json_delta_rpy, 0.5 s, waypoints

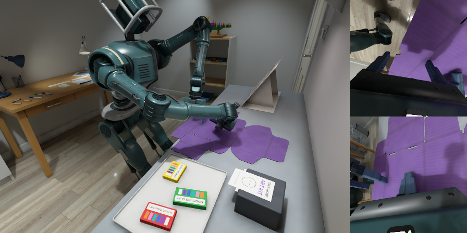R 495 15 798, -29 64 -71, 93 0 -37, 0. L 347 29 798, -1 -30 -95, 100 3 -2, 95. Base. Camera 640 -808 1278, -38 80 -46, 91 41 -3

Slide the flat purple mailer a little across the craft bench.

{"right": {"position": {"x": 1.6, "y": -5.5, "z": -5.0}, "rotation": {"roll": -0.1, "pitch": 0.0, "yaw": -10.0}}, "left": {"position": {"x": 5.9, "y": 16.9, "z": -4.1}, "rotation": {"roll": -0.6, "pitch": 1.0, "yaw": -11.0}, "grip": 0.86}, "base": {"forward": -0.3, "left": 0.1, "turn_left": 0.0}}
